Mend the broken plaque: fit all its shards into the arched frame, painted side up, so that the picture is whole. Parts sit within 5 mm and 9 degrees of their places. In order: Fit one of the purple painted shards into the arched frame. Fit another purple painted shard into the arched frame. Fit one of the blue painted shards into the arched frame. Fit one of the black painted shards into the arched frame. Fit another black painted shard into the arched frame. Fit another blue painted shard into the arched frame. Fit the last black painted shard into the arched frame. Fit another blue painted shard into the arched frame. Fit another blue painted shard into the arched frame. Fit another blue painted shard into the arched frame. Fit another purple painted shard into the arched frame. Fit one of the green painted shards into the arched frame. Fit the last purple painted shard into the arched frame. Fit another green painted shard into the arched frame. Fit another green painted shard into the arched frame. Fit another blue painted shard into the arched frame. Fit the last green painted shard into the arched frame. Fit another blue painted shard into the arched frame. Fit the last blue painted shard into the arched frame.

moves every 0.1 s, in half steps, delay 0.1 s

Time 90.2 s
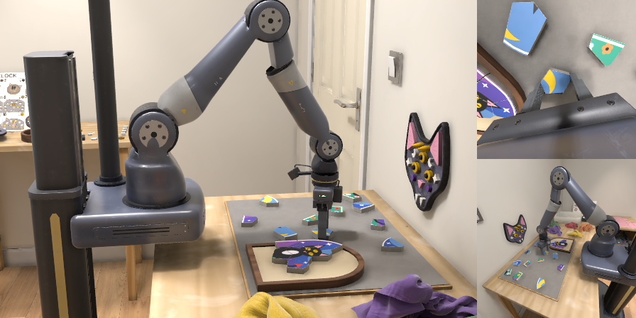C515 R558646612500600500522500598055e520511605

hold
R498498498
R496498497
R496498497
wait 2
R498472498500502498500
R499448494500510498500
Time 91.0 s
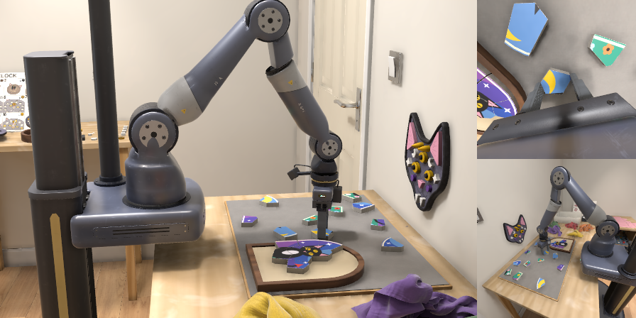C515 R557646611500600500522500598055e520511605

R495442481500540500500
R493452468500572502500
R493472458500590500500
R491488456500598500500
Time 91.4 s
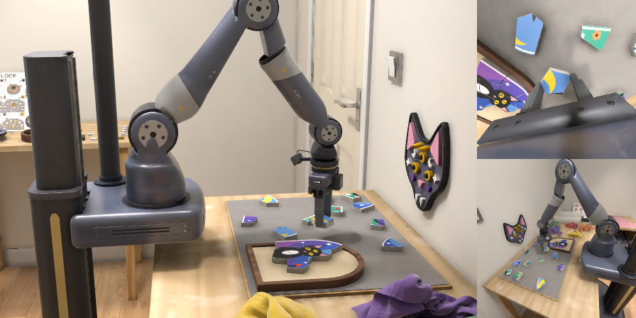C515 R557635608500600500549500587055e513504602

R492496454500602500500
R491498456500602500500
R491500456500602500500
R491500456500602500500
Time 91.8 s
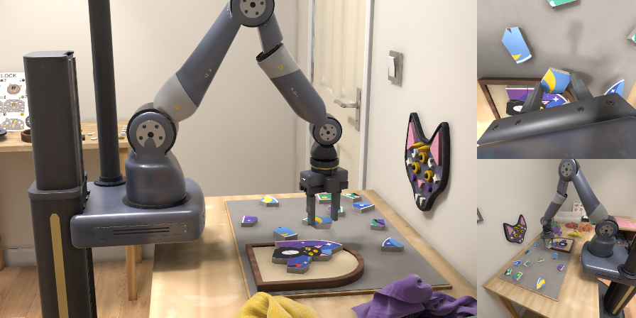C515 R555633598500600500595500531055e511502596

R493500456500602500500
R493498456500600500500
R491498456500602500500
R491498456500602500500
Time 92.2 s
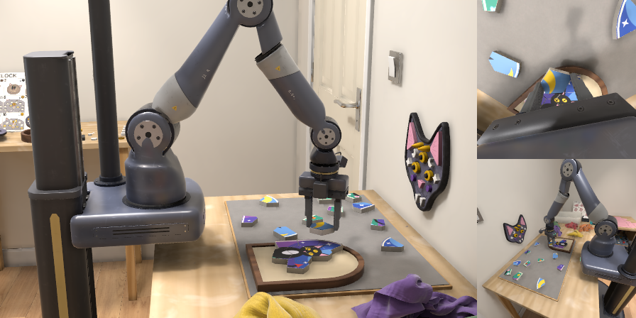C515 R554634589500600500590500457055e511502591

R491500456500602500500
R491500456500602500500
R491500456500602502500
R493498456500600502500
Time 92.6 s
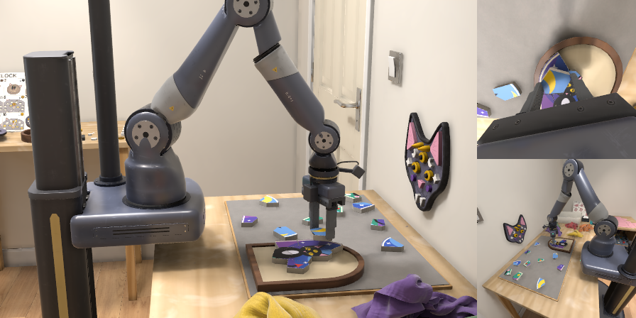C515 R553634579500600501535500406055e510502585

R494498454498602500500
R491498456498602500500
R491500456500602500500
R493500456500600500500
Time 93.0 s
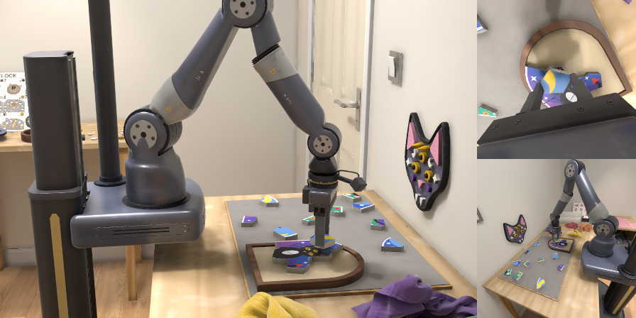C515 R551634569500600500462500408055e509502580

R493504460500592500500
R492508464500584500500
R494514475498562500500
R497516483498540500500
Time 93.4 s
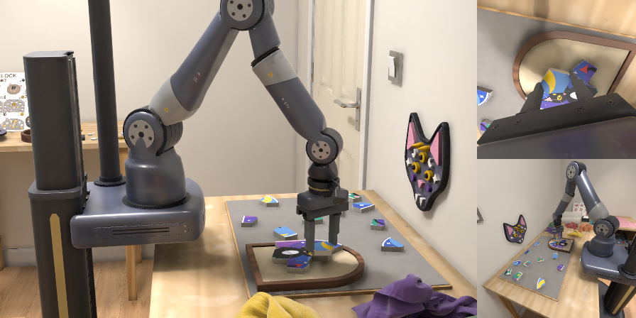C515 R550635561500600501411500454055e509503575

R497510493500520500500
R498504498
hold
R500498500
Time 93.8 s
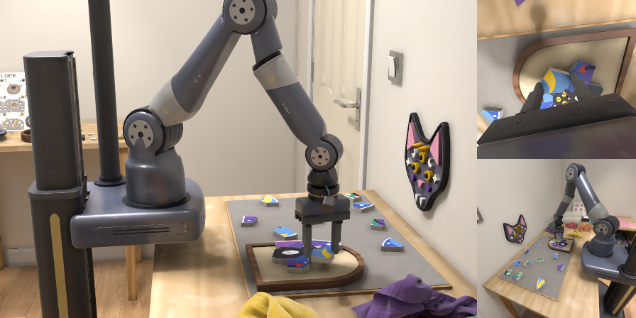C515 R549637559499600500404500471055e510505573

hold
hold
hold
R500498502
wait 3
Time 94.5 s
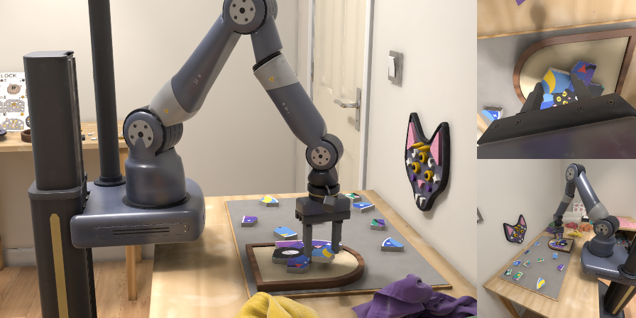C515 R550637559500600500404500471055e510505573

R498504500
R498508500500502498500
R498510500
R498512500
R498510502
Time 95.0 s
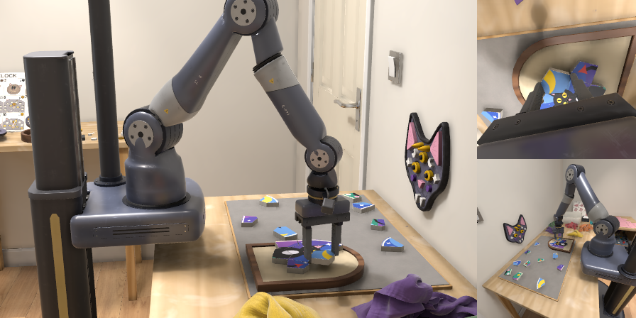C515 R550639559500600500404500472055e511506573

R496508501
R493506503
R493504503
hold
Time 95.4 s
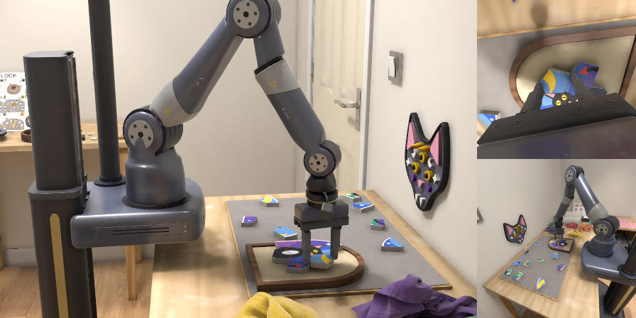C515 R549641559500600500404500472055e512507572

hold
hold
R500500500500500500510
R500500500500500500505
hold
